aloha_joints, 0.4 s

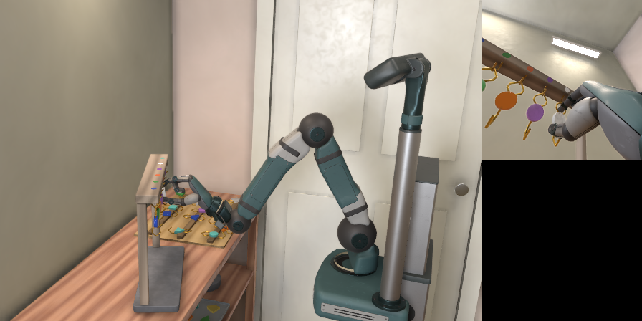R joints -17 19 131 -90 18, 596 193 245, 88 47 -9, 21 -19 96, 15, tips 15 25 125, 16 66 125, 6 44 68. Torso joints 468. Base. Camera -97 1491 798, 32 -90 -30, -94 -34 3
[-0.303, 0.323, 2.293, -1.572, 0.313, 0.15, 0.015, 0.025, 0.125, 0.016, 0.066, 0.125, 0.006, 0.044, 0.068, 0.468, 0.000, 0.000, 0.000]

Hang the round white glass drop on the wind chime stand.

[-0.303, 0.322, 2.293, -1.571, 0.312, 0.22, 0.014, 0.021, 0.125, 0.016, 0.070, 0.126, 0.006, 0.044, 0.068, 0.468, 0.000, 0.000, 0.000]
